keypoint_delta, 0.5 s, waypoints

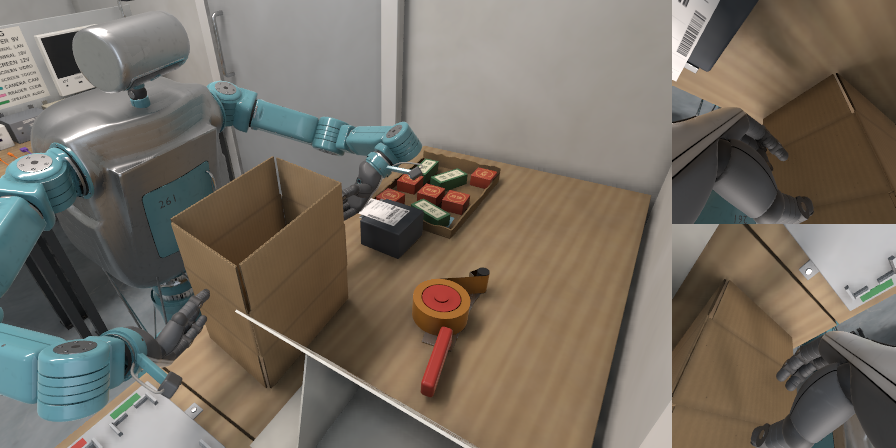R -246 475 464, 45 -1 89, -39 90 20, 54, tips 15 9 125, 21 79 125, 4 78 125. L -39 482 741, -72 -5 -70, 30 -92 -24, 32, tips 15 -15 124, 15 -78 125, 6 -44 74. Base. Camera 645, -4 57 82, 100 6 0

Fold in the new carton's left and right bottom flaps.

R526450495410541544490535488t500500500i500490500m500490500 L512447477445548562494531524t500493500i500509500m500500500 B500500500
